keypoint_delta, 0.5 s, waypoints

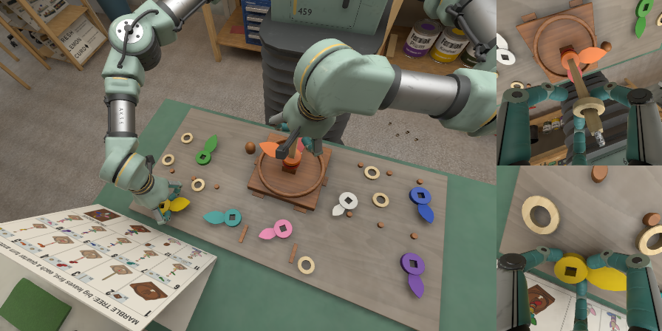R -308 665 232, -1 100 0, 95 1 -33, 43, tips 0 -36 139, 18 10 130, -25 19 135. L 71 455 323, -6 94 34, -99 -10 11, 37, tips 0 26 132, 23 -13 132, -23 -13 132. Base. Camera 684, -9 88 46, 100 10 0

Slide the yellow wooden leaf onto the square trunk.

R500502500517500495487500505t500509494i500501500m503489496 L500500500504501499495500500t500500500i500500500m501500500 B500500500
